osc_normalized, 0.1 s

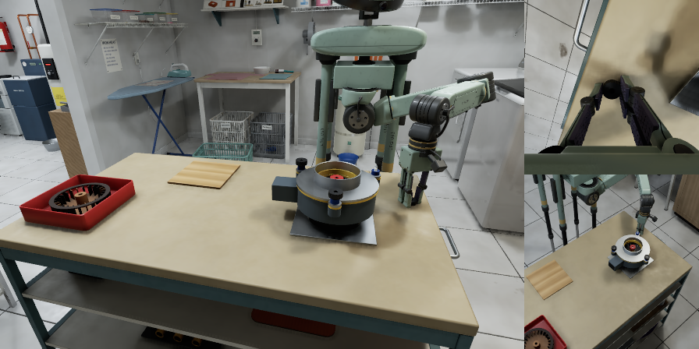R 576 153 22, 0 0 -100, 44 -90 0, 27. Base. Camera 1412 -30 456, -87 -26 -42, -27 96 -3

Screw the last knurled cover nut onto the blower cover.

[0.001, -0.001, 0.075, 0.000, 0.000, 0.195, 0.71, 0.000, 0.000, 0.000]
